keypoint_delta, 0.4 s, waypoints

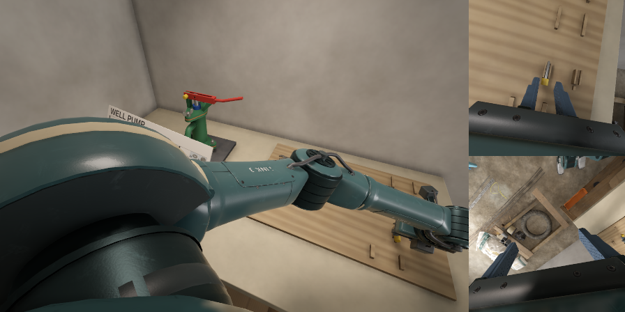R 489 188 -205, 0 100 0, -58 0 81, 110. L 454 552 331, 22 87 45, 90 0 -44, 28. Base. Head 54 40. Camera 617, 0 64 76, 100 0 0

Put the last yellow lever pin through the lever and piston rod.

R500500500 L499537503502499499503498501 B500500500 E500500
